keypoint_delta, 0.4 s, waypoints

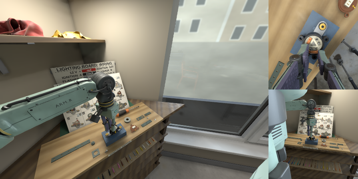R -118 377 311, -1 100 1, 91 1 -42, 17. Base. Camera 484, 0 47 88, 100 0 0

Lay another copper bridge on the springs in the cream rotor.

R500504500504500498496500502 B500500500
